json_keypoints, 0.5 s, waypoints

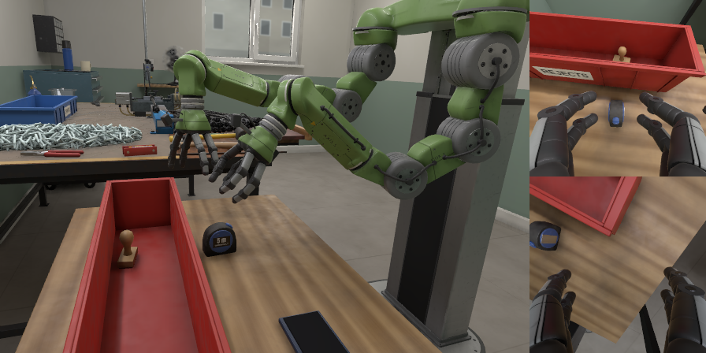R 657 -112 793, 2 12 -99, 49 -87 -10, 126, tips 18 -74 147, 18 74 147, -18 74 147, -18 -74 147. L 619 102 803, 65 6 -76, 9 -100 0, 59, tips 18 38 147, 18 -38 147, -18 -38 146, -18 38 147. Camera 786 819 1047, -32 -90 -28, -94 32 4
{"right": {"points": [654.2, -127.0, 912.4, 621.6, -48.8, 800.3, 692.7, -175.7, 786.4], "thumb": [18.4, -73.9, 146.7], "index": [18.4, 73.7, 146.7], "middle": [-18.4, 73.7, 146.7], "ring": [-18.4, -73.7, 146.7]}, "left": {"points": [541.1, 94.6, 894.5, 622.4, 62.5, 803.2, 615.0, 141.5, 803.2], "thumb": [18.5, 37.7, 146.6], "index": [18.4, -37.7, 146.6], "middle": [-18.4, -37.6, 146.5], "ring": [-18.4, 37.8, 146.8]}}

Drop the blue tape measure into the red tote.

{"right": {"points": [654.3, -126.9, 912.4, 621.8, -48.9, 800.2, 692.9, -175.8, 786.5], "thumb": [18.4, -73.8, 146.7], "index": [18.4, 73.6, 146.7], "middle": [-18.4, 73.6, 146.7], "ring": [-18.4, -73.6, 146.7]}, "left": {"points": [517.4, 92.2, 856.5, 601.4, 62.3, 766.9, 592.0, 141.2, 767.0], "index": [18.4, -38.2, 146.6], "middle": [-18.4, -38.1, 146.5], "ring": [-18.4, 38.1, 146.8]}}
